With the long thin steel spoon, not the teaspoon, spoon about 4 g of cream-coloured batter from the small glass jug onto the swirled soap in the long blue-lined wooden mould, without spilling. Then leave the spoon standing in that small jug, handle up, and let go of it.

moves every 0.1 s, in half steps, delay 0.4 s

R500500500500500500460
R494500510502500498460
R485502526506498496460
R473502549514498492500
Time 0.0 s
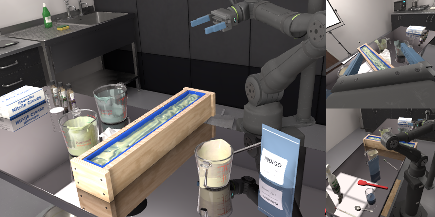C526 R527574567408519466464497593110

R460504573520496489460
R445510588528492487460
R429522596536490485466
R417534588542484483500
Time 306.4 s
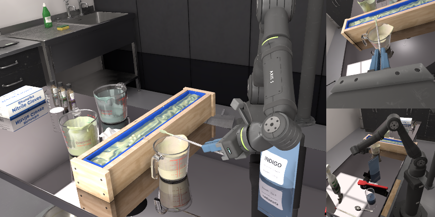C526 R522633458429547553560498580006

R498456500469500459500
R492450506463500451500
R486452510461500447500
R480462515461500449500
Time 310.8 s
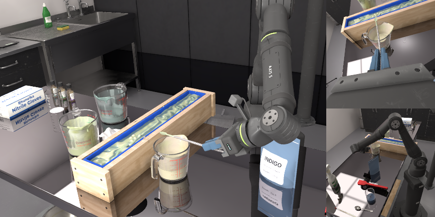C526 R522631458432553551559499580006

R475472517461500449500
R469492521461500449500
R469510523463500451500
R473532521471500459500
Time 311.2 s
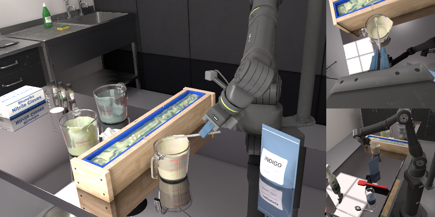C526 R520620460461587530559499581006

R480546515479500469500
R488548508487500482500
R494538504492502492500
R498520502
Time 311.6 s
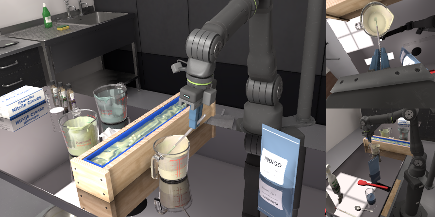C526 R514619464492599507558499581006

R502512500504500504500
R512518490527500533500
R525526479550500563500
R541518465564498584500
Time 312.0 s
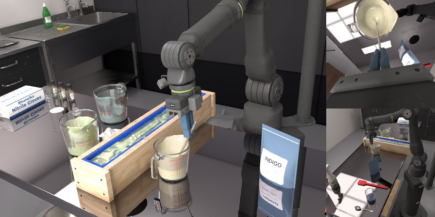C526 R511628466508600495558499581006

R545510463565498590500
R533524473565500594500
R516536488560500586500
R512506492537498553500
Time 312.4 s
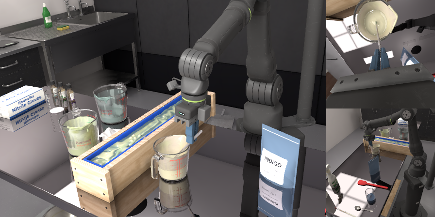C526 R514632464485598514559498581006

R512472492
R506468498
hold
hold
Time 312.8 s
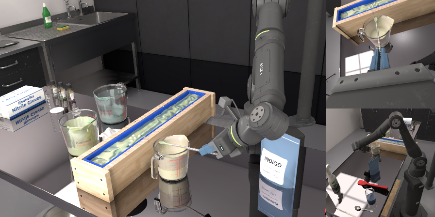C526 R520637459433554551560498580006

hold
R500498500
hold
hold
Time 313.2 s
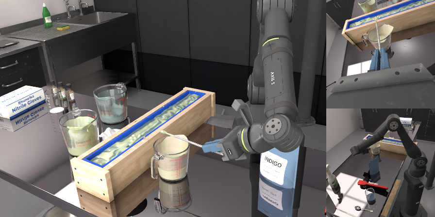C526 R522633458429545554560499580006

hold
hold
hold
hold
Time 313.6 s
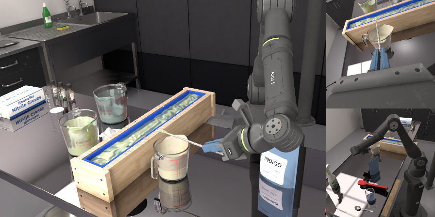C526 R522633458429545554560499580006

hold
hold
hold
hold
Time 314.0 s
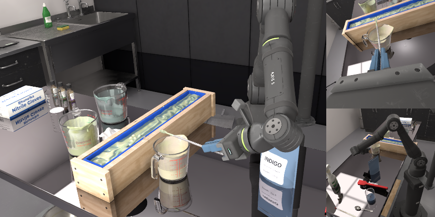C526 R522633458429545554560499580006

hold
hold
hold
hold
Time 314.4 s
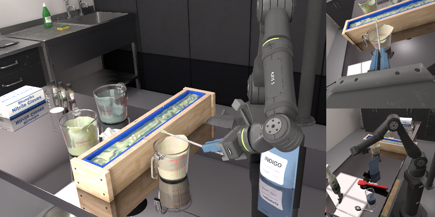C526 R522633458429545554560499580006

hold
hold
R502492498494500492500
R502480498487500482500
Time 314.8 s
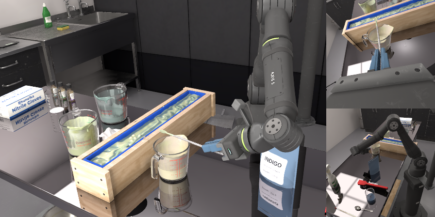C526 R522633458429545554560499580006

R500466500475500469500
R498456502467500459500
R492450508463500451500
R486454512463500449500
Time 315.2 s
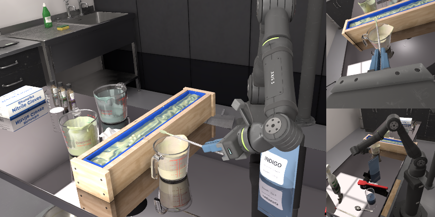C526 R522632458430547553560499580006

R478460515461500447500
R473472517459500447500
R469492521461500449500
R469508523463500451500
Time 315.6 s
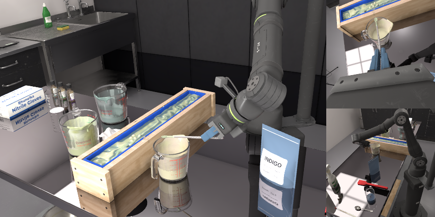C526 R522624458447575539559499581006

R471530521469502459500
R480548515477502469500
R488550510487500482500
R494538506492500490500
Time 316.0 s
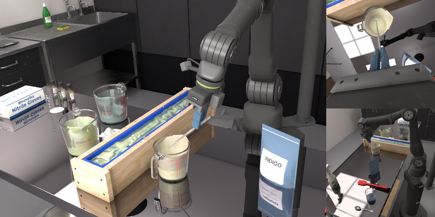C526 R516618462482597514559499581006

R498522502
R500512500504500504500
R512518488527500533500
R525526479550500565500
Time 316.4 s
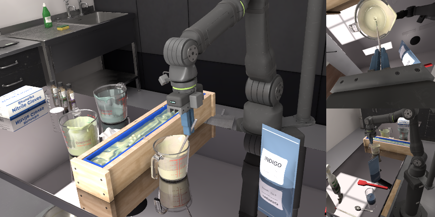C526 R511626466506600496559500581006

R541518465564498584500
R545510463565498590500
R533524473565498594500
R516536488560498586500
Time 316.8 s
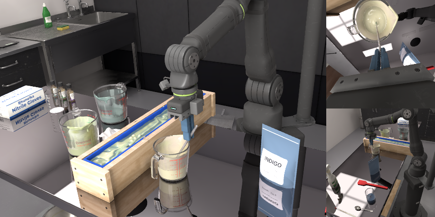C526 R512630465498600503560499580006

R512508492538500557500
R512470492
R506468496500500502500
hold
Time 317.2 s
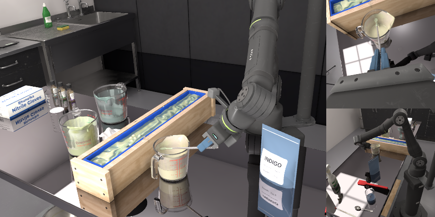C526 R520635460442568544560499580006

hold
hold
hold
hold
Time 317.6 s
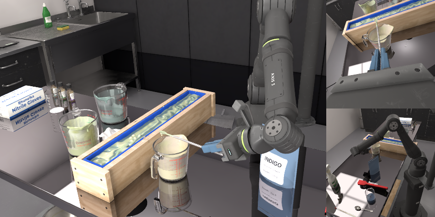C526 R522633458428544554560500580006

hold
hold
hold
hold
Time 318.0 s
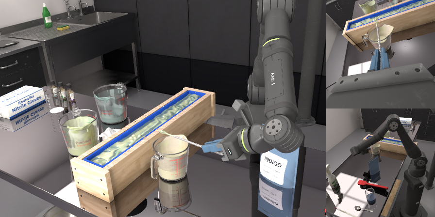C526 R522633458428544554560500580006

hold
hold
hold
hold
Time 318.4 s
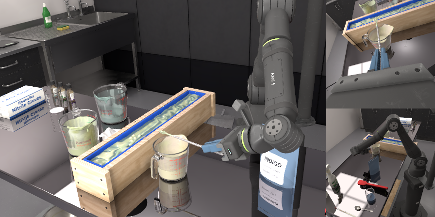C526 R522633458428544554560500580006

hold
hold
hold
hold
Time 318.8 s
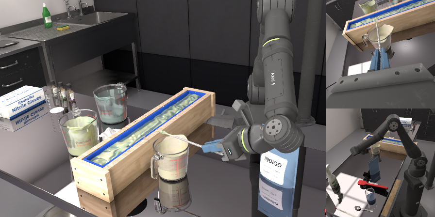C526 R522633458428544554560500580006

hold
hold
hold
R502490500494500492500
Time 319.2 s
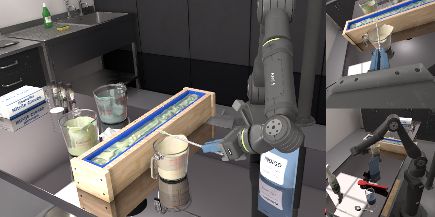C526 R522633458428544554560500580006

R502480500487500482500
R500466500477500469500
R496456502469500459500
R490448508463500451500
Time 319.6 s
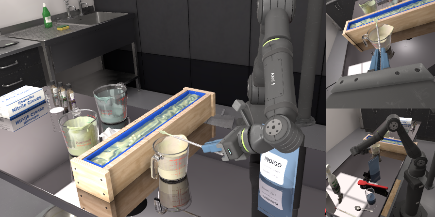C526 R522633458428544554560500580006

R486452512461500449500
R480460515461500447500
R473472517461500447500
R469492521461500449500
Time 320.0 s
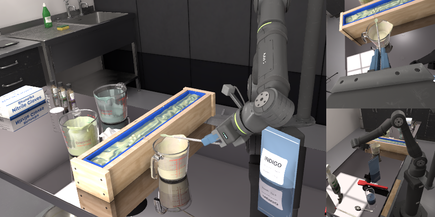C526 R522626458440566545560500580006

R469510525463500451500
R473530521469500459500
R480546513479500471500
R488548508488500484500
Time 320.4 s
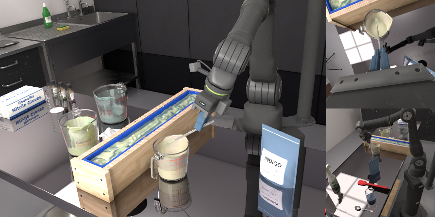C526 R518618461472594522559499580006

R494540506492500490500
R498522504
R502510500504500504500
R512518488527500533500
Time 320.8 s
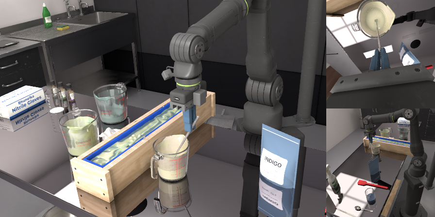C526 R512623466501600500559500581006

R527524477550500565500
R541518463562500584500
R545510461563500590500
R533528475567498594500
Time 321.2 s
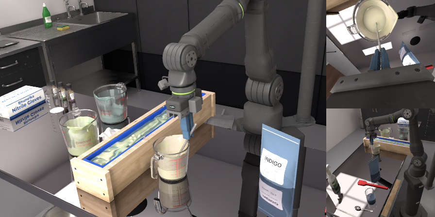C526 R511629466504600498559499581006

R514540490562498586500
R510510492540498557500
R512472494513500522500
R508468498
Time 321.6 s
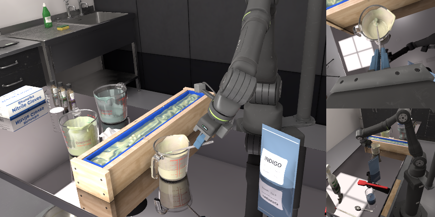C526 R519633460452580537560498580006

hold
hold
R500500500
hold
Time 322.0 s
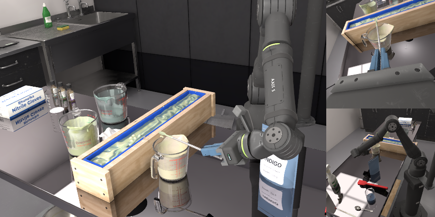C526 R521635459427541554560500580006

hold
hold
hold
hold
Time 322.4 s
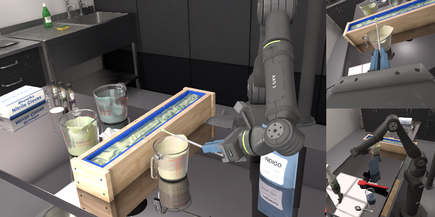C526 R522633458427541554560500580006

hold
hold
hold
hold
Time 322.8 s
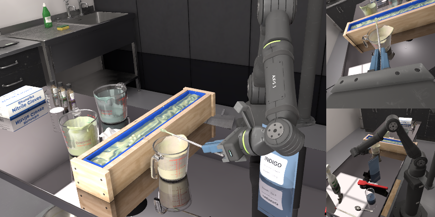C526 R522633458427541554560500580006

hold
hold
hold
R502492498494500490500
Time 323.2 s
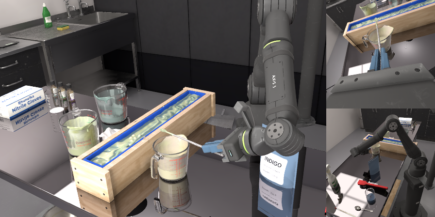C526 R522633458427541554560500580006

R502480498487500480500
R500466500475500467500
R498456500467500457500
R492448506461500449500
